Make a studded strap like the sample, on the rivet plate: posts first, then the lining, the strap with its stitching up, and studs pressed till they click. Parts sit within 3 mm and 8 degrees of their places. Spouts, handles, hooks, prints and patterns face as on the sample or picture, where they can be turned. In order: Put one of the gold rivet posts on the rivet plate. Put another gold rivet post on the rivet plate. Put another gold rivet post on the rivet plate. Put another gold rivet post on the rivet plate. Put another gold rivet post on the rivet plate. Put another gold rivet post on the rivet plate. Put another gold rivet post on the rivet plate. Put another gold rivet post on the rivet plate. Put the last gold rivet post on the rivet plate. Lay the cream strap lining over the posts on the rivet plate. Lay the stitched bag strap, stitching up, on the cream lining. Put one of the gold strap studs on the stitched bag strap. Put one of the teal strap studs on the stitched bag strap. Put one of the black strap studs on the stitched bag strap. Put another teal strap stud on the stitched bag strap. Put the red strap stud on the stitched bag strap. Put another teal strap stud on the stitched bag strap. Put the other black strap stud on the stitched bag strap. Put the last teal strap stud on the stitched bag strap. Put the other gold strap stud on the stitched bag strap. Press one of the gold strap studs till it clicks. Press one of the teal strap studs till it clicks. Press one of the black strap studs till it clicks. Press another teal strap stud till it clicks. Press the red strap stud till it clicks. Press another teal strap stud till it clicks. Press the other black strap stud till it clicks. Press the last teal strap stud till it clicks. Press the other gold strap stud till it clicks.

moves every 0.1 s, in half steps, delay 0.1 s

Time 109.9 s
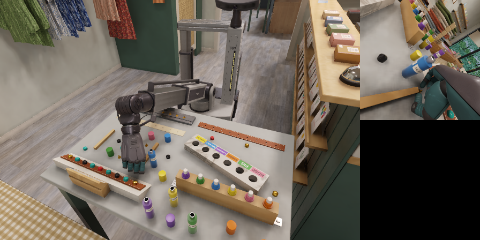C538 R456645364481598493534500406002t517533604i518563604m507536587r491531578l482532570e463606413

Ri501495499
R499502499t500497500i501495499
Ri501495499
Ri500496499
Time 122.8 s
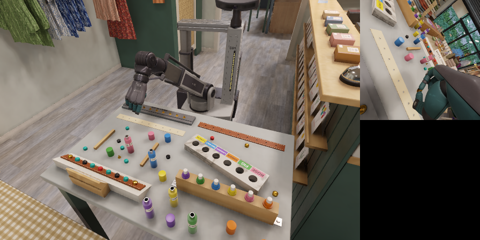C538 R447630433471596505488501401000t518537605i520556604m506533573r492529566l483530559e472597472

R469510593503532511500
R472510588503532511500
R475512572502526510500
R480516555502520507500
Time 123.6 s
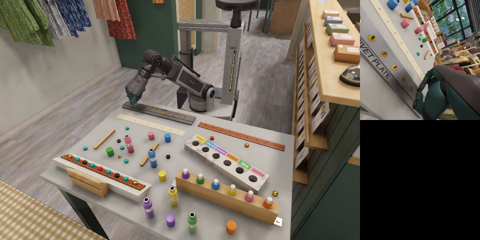C538 R439636460465592516458500409000t518537605i520556604m506533573r492529566l483530559e478606492

hold
hold
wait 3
R501510496
R505520494
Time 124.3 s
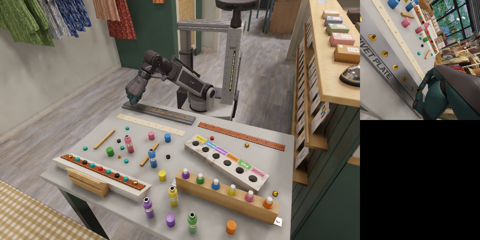C538 R439637460464592517458500409000t518537605i520556604m506533573r492529566l483530559e478606492

R505522494499500499500
R504516496
R500510497500500500500
R500508497
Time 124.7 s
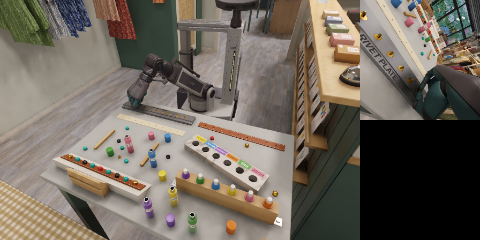C538 R440641459465592516458500409000t518537605i520556604m506533573r492529566l483530559e479610492

hold
R503504497
R504504496
R504504496
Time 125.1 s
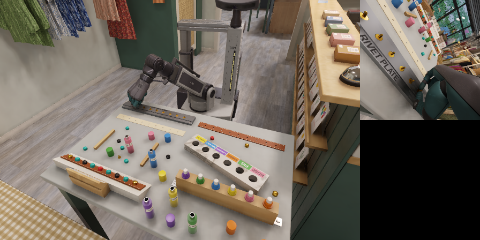C538 R441641459465592516458500409000t517537604i520556604m506533573r492529566l483530559e479610492

hold
hold
Rt501502499i500498499r500500499
Rt501500500i500501500r500500499l501500500
Rt500499500r499500500l500500499
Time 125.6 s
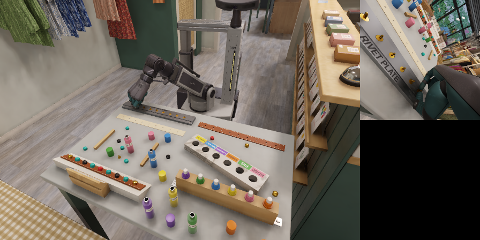C538 R441641459465592516458500409000t517537605i520556604m506533573r492529566l483530559e480610492

Rr499500500l500500501
Rt500498500i500502501r500500499l500500501
Rt501498500r501500500
Rt500494501i499507502m500500501
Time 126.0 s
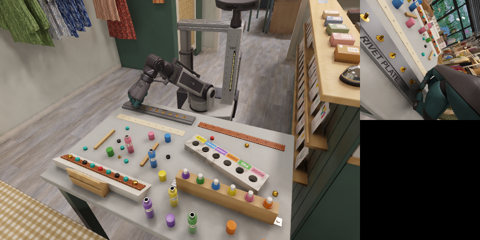C538 R441641459465592516458500409000t516536604i520556603m506533573r492529566l483530559e480610491

Rt501494501i498509503m500501507r499501504l500501506
Rt501494500i498510503m500502509r499501506l500501505
R499504499i498508503m500501505
R499494499t501499500i498507503m500501503r500501503l500500505
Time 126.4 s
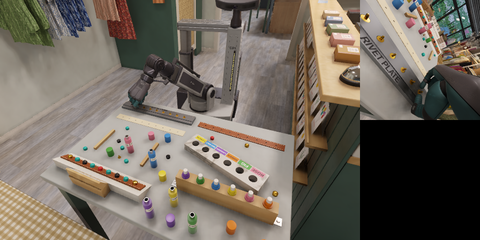C538 R441641459465592516458500409002t517530604i519561603m507534578r492529570l482531563e480610491

R497478497t500502500m500501503r500501503l500500505
R497464486500498500500t500504500i499501501r500501503
R497458465501492499500i501497499m500501503r499501503
R494466438501484496500i501496499m500501503r499501503l500501502
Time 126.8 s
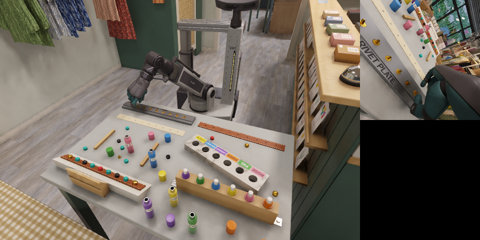C538 R441636458465592516458500409006t518530604i517568606m507535582r492531575l482531567e479606490

R492476414500476494500m500501503l500501502
R491484403500470494500i500498499m500501503r500500501
R492488398498466493500l500501502
R491490397498466493500
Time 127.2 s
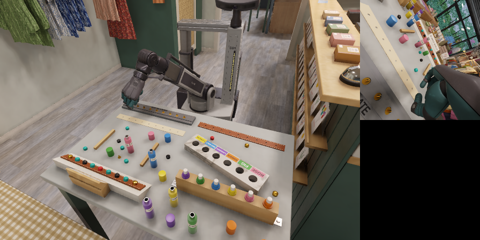C538 R440631441466593511474502403002t518533604i518564605m507536586r491532578l482532569e473599478

R491490397498466493500
R491488394498464493500
R491488394498464493500
R489490396498466493500
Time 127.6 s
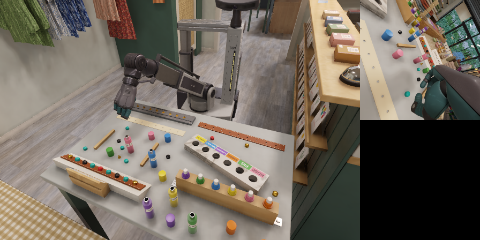C538 R438628418469595503500503400002t518533604i518563605m507536587r491531578l482532570e462594461

R491490397500466492500
R491490394500464492500
R491492394497466492500
R491504406497470492500
